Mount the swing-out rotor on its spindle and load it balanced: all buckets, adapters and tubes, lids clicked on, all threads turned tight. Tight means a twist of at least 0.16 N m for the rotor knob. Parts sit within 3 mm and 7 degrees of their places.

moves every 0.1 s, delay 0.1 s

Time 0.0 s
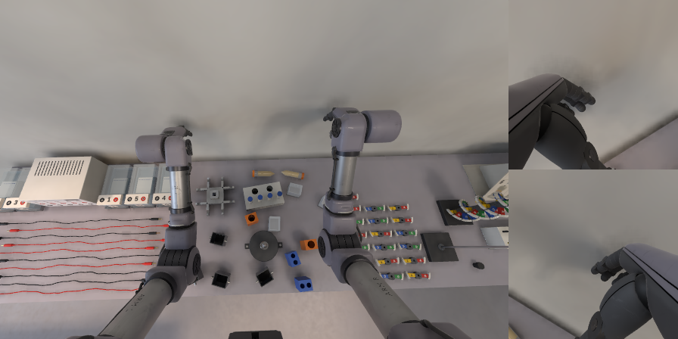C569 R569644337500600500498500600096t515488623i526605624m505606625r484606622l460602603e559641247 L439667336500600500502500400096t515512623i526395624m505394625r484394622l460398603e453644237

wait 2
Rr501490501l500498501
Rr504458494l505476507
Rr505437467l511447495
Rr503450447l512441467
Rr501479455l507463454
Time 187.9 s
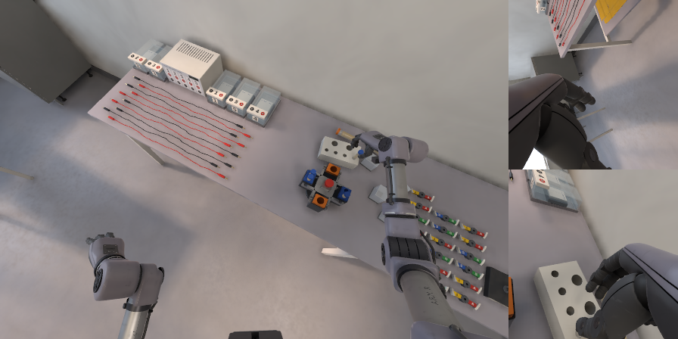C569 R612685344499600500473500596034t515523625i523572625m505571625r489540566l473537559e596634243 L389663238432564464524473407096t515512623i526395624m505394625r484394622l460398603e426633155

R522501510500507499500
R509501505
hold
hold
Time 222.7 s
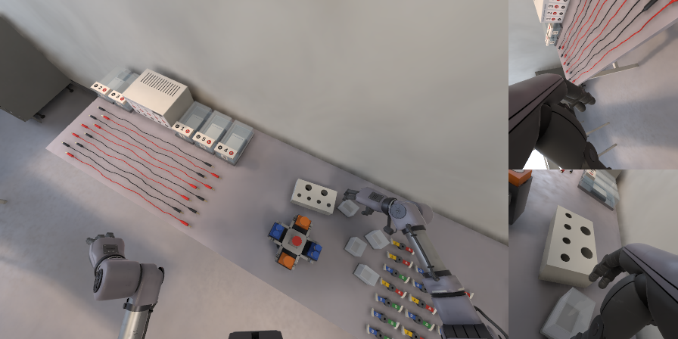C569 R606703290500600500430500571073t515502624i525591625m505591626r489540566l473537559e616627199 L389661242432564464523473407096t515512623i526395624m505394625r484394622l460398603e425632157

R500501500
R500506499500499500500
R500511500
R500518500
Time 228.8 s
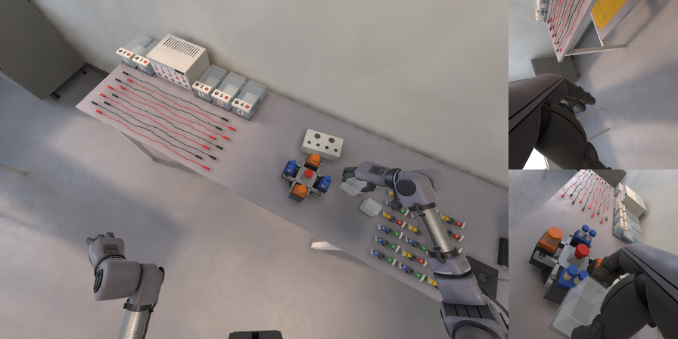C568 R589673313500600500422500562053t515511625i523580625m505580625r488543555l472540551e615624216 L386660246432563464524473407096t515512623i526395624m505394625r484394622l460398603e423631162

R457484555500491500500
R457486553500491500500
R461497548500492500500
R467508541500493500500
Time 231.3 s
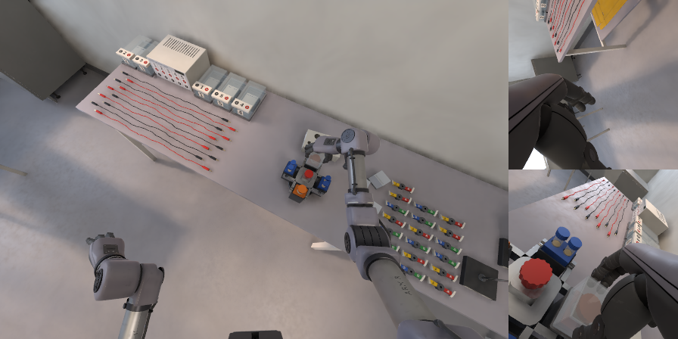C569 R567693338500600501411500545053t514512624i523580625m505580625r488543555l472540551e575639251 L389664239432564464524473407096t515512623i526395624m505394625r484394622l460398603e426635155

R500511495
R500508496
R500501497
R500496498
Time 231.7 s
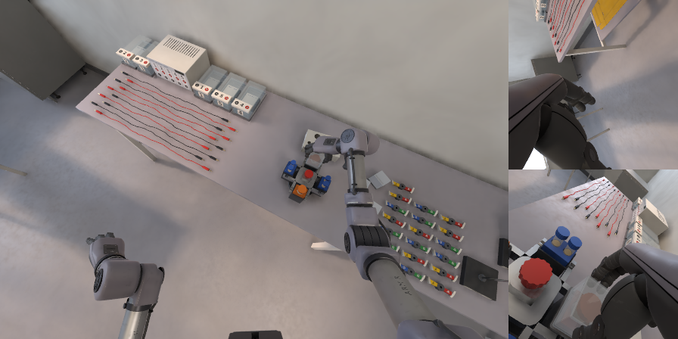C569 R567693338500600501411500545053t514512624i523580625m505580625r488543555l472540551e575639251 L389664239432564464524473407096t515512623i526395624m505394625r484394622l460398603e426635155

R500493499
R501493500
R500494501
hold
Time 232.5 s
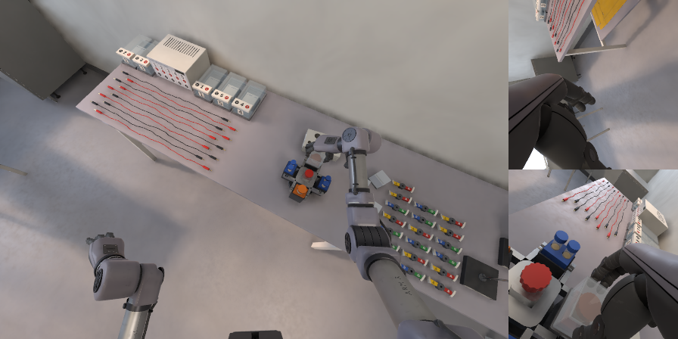C568 R565687344500600500411500546053t514512624i523580625m505580625r488543555l472540551e572635257 L386660246432564464524473407096t515512623i526395624m505394625r484394622l460398603e422631162

hold
hold
R501503500
R501507500t503532493i499484497m500484495
R501506500t501511499i500494500m500494499
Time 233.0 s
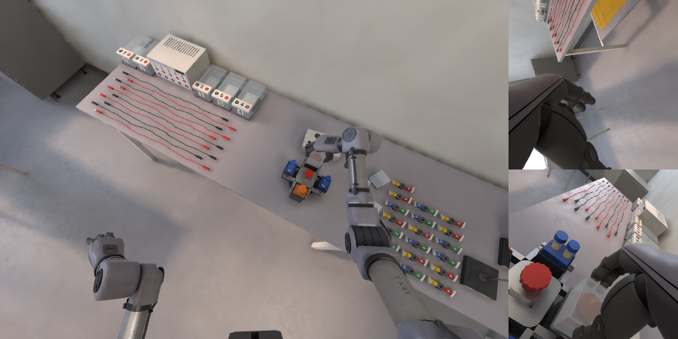C568 R565688344500600500411500546053t514512624i523580625m505580625r488543555l472540551e572635257 L386660246432564464524473407096t515512623i526395624m505394625r484394622l460398603e422631162

Rt500499500i500501500m500500501
Rm500501500
Ri500501500m500501500
Rt500501500i500501500
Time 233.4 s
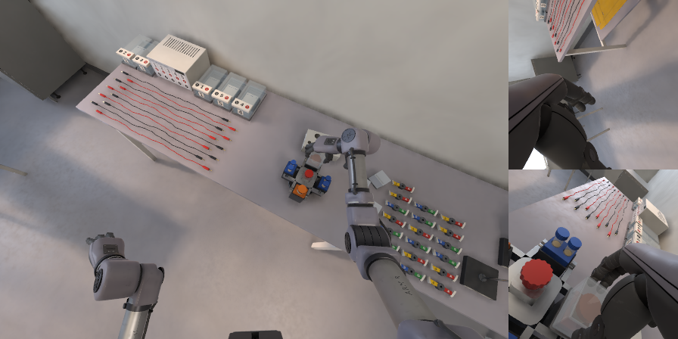C568 R565689344500600500411500546058t514509624i524582625m505582626r488543555l472540551e572635257 L386660246432564464524473407096t515512623i526395624m505394625r484394622l460398603e422631162

Rt500498500i500503500m500503500
Rt500494500i501507500m500507500r500499503l500499502
Rt501494500i501507500m500508500r500499505l500499504
Rt501497500i500503500m500504500r500500506l500499504
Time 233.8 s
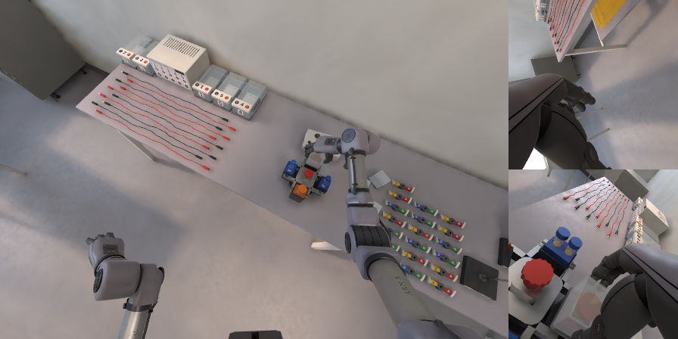C568 R565689344500600500411500546063t514507624i524585626m505585626r488542556l472540551e572635257 L386660246432564464524473407096t515512623i526395624m505394625r484394622l460398603e422631162

R500499500t500501500m500500499r500499506l500499505
R500493500t500502500i500498500r500499505l500499504
R501485499t500498500i500502500m500502500r500499504l500499504
R507472495500501500500r500499502
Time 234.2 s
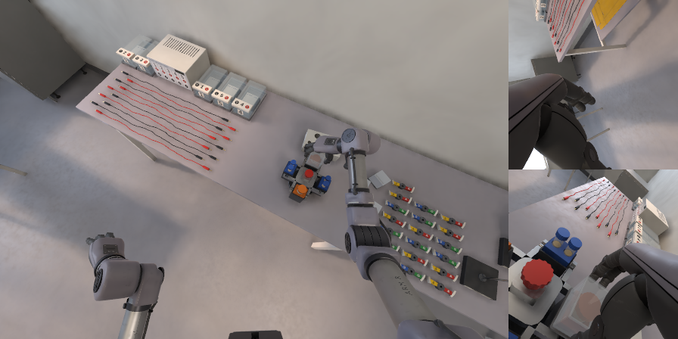C568 R565688344500600500411500546069t515505624i524588626m505589625r489541564l473538557e572635257 L386660246432564464524473407096t515512623i526395624m505394625r484394622l460398603e422631162

R515467489t500498500
R530482478500502500500
R541503469499503500500
R547518464499503500500
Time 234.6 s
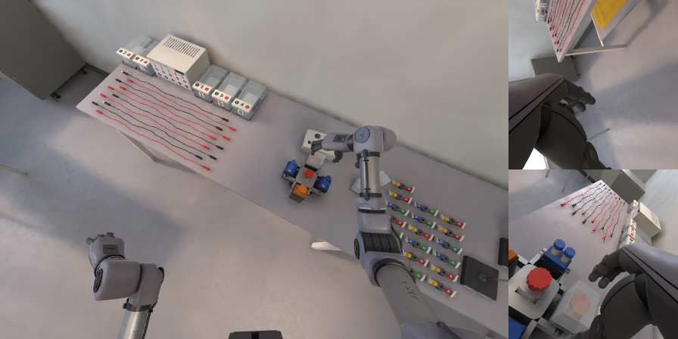C568 R571678339501600501412500547073t515502624i524591626m505591626r489540566l473538559e580636251 L386660246432564464524473407096t515512623i526395624m505394625r484394622l460398603e422631162

R549521463500503500500
R548521464500503501500
R547521464
R548521464500502500500
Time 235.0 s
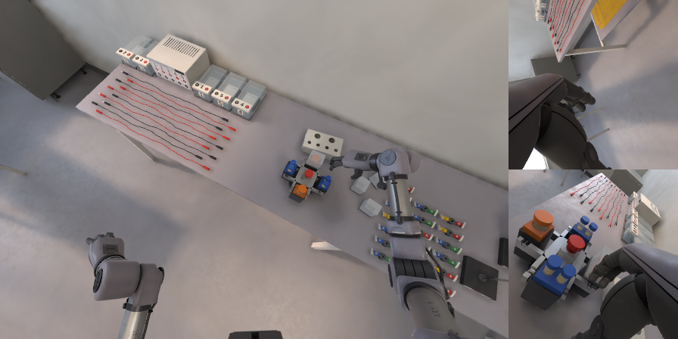C568 R588684326501600500414501551073t515502624i524591626m505591626r489540566l473538559e598634235 L386660246432564464524473407096t515512623i526395624m505394625r484394622l460398603e422631162

R548521464500503500500
R547521464500503500500
R547520465500503500500
R544519467500503500500
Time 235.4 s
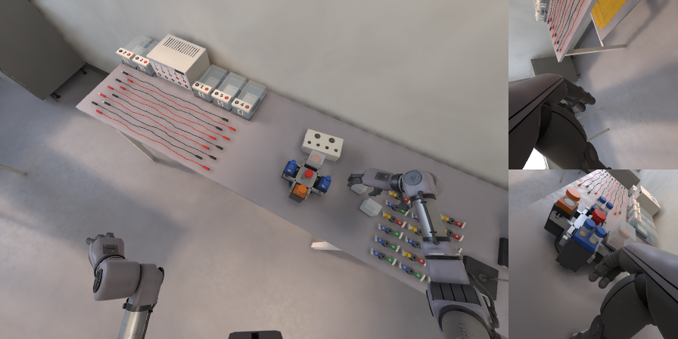C568 R610694309500600500416500554073t515502624i524591626m505591626r489540566l473538559e613626223 L386660246432564464524473407096t515512623i526395624m505394625r484394622l460398603e422631162

R540517470499503500500
R528512478
R518508486500501499500
R508504494
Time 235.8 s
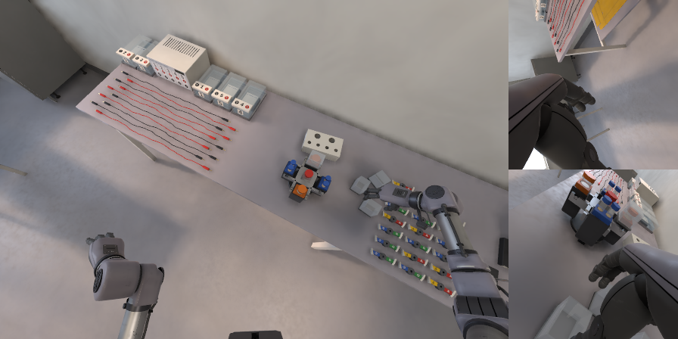C568 R626701297500600499418500557073t515502624i524591626m505591626r489540566l473538559e619620218 L386660246432564464524473407096t515512623i526395624m505394625r484394622l460398603e422631162

hold
hold
hold
hold
hold
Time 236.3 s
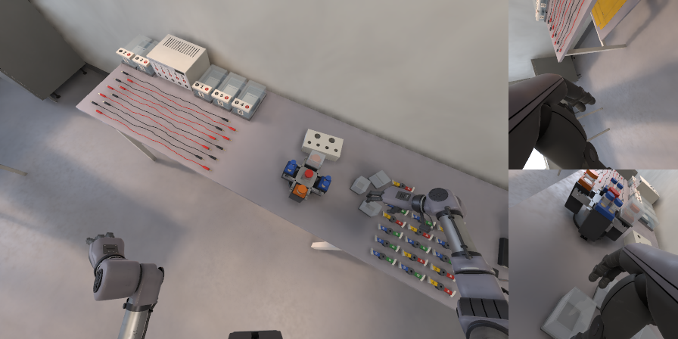C568 R628702295501600500418501558073t515502624i524591626m505591626r489540566l473538559e620619217 L386660246432564464524473407096t515512623i526395624m505394625r484394622l460398603e422631162

hold
R500500501
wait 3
R499505500500502501500
R499511500500504501500
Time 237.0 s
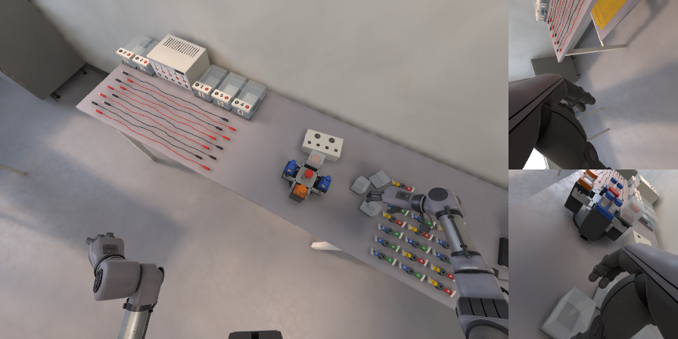C568 R628702296501600500418501558073t515502624i524591626m505591626r489540566l473538559e620619218 L386660246432564464524473407096t515512623i526395624m505394625r484394622l460398603e422631162

R499519501500504500500
R499523501500503500500
R499521501500502500500
R500517500t500501500i500499500m500498500
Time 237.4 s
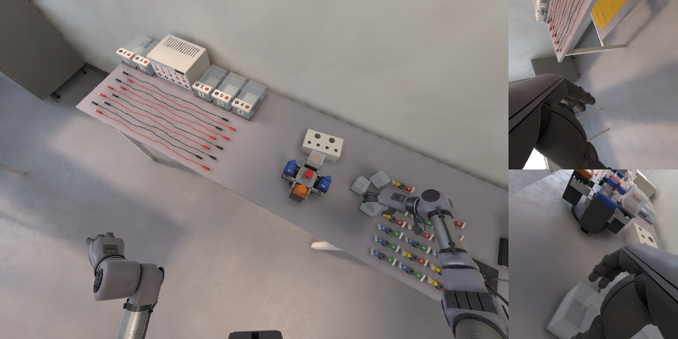C568 R628710296500600499422500562073t515502624i524591626m505591626r489540566l473538559e616623220 L386660246432564464524473407096t515512623i526395624m505394625r484394622l460398603e422631162

R500509499t500505500i500496500m500495500
R500503500
Rt500504500i500496500m500495500
R500500500t500504500i500496500m500495500
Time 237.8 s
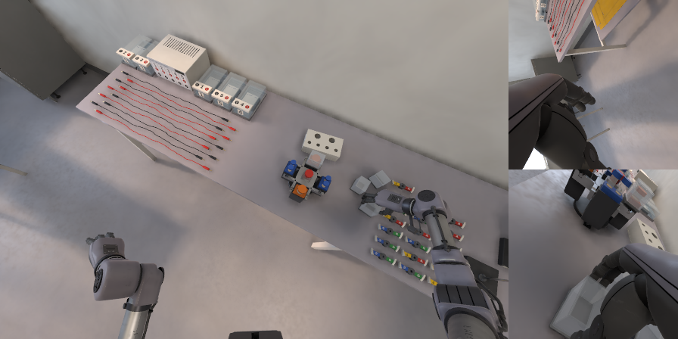C568 R628713296500600499422500562065t515507624i524587626m505587626r489540566l473538559e613625223 L386660246432564464524473407096t515512623i526395624m505394625r484394622l460398603e422631162

Rt500504500i500496500m500495500
Rt500504500i500495500m500495500
Rt500499500i500496500m500499500
Rt500499500i500495500
Rt500509500i500497500m500496499
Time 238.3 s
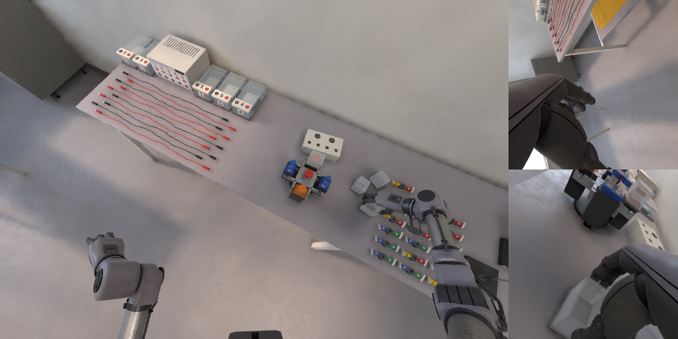C568 R628713296500600499422500562058t515508624i524582626m505582626r489540566l473538559e613625223 L386660246432564464524473407096t515512623i526395624m505394625r484394622l460398603e422631162

Rt502526497i499491499m500488497r500501498l500500498
Rt503539491i499484497m500482495r500500497
R500499500t503541489i499481496m500480494r500500497l500500497
R499492500t504541489i498479496m500478494r500500497
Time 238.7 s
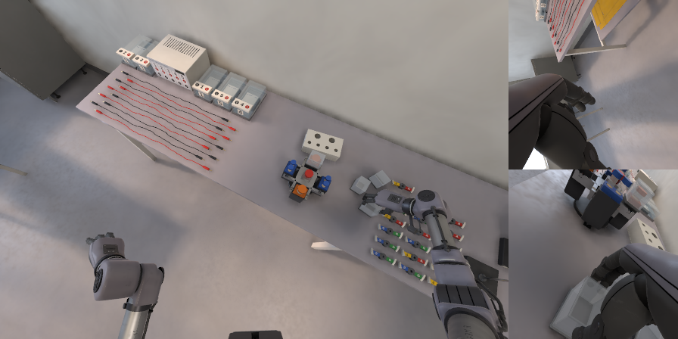C568 R628713296500600499422500562054t515512624i524581625m505581625r489540563l473538558e613625223 L386660246432564464524473407096t515512623i526395624m505394625r484394622l460398603e422631162

R496482501r500500497l500500498
R485469503500499500500r500500497l500500498
R470461505500498500500r500501497l500500498
R455458507500497500500
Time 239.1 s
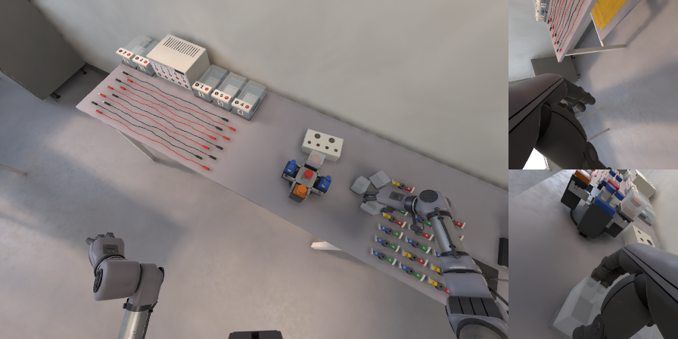C568 R624704297500600500421501562053t514512625i524581625m505581625r489540560l473538555e617622218 L386660246432564464524473407096t515512623i526395624m505394625r484394622l460398603e422631162

R447460508500497501500r500501498l500501498
R443461510500496501500
R442460510500496501500r500501498l500501498
R444462510500497501500
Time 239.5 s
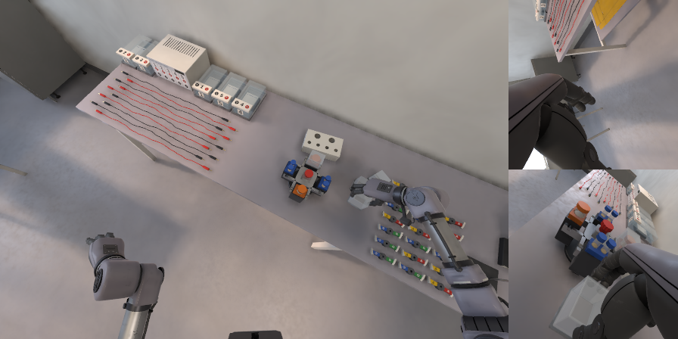C568 R602687300501600499418501558053t514512625i524581625m505581625r488542557l473539553e620619210 L386660246432564464524473407096t515512623i526395624m505394625r484394622l460398603e422631162

R443461510501497501500
R443462510501496501500t505541488r500501499l500501499
R443461510500496501500
R443461510500496500500
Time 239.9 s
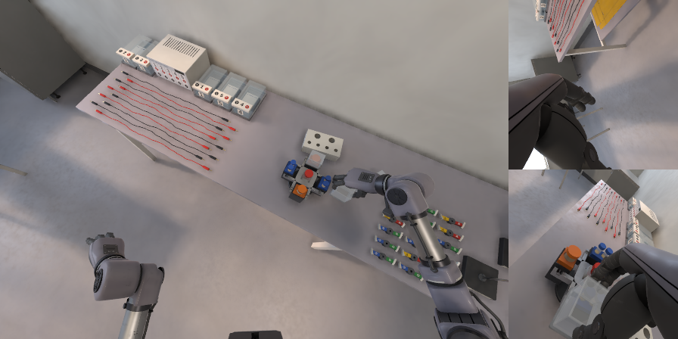C568 R579671304500600500415500553053t515512625i524581625m505581625r488543556l472540551e612627212 L386660246432564464524473407096t515512623i526395624m505394625r484394622l460398603e423631162

R444463510500496500500
R442474510500496500500
R442488510499497501500
R456517507499497501500
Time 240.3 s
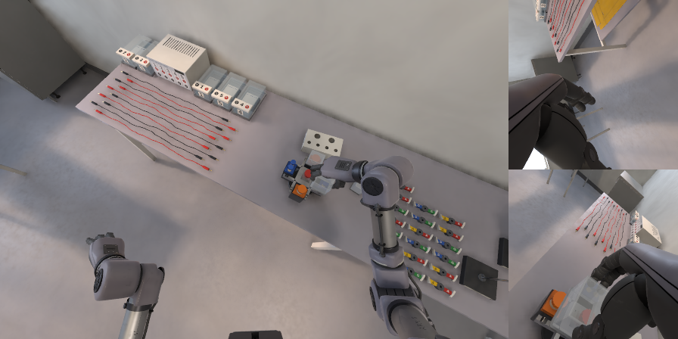C569 R558662302500600501413500548053t515512624i524581625m505581625r488543555l472540551e589646218 L389664239432563464524473407096t515512623i526395624m505394625r484394622l460398603e427635155

R477541503
R493543500
R498529499
R500514500
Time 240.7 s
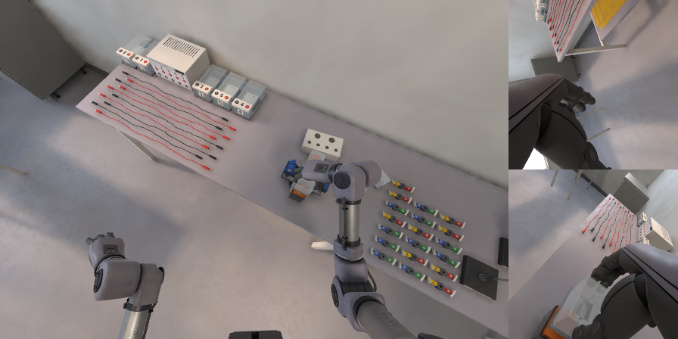C568 R546672309499600499412500547053t515512624i524581625m505581625r488543555l472540551e563648225 L386660246432564464524473407096t515512623i526395624m505394625r484394622l460398603e423631162

hold
hold
hold
R501505500501499499500
R502510500
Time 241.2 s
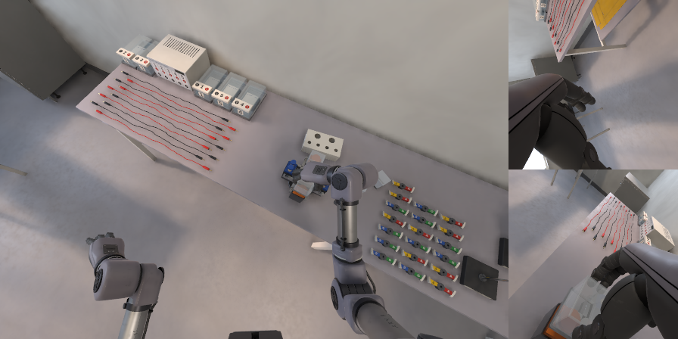C568 R546674309500600500412500547053t515512624i524581625m505581625r488543555l472540551e563648224 L386660246432564464524473407096t515512623i526395624m505394625r484394622l460398603e422631162

R501518499
R501524500
R500525500
R500521500501500499500
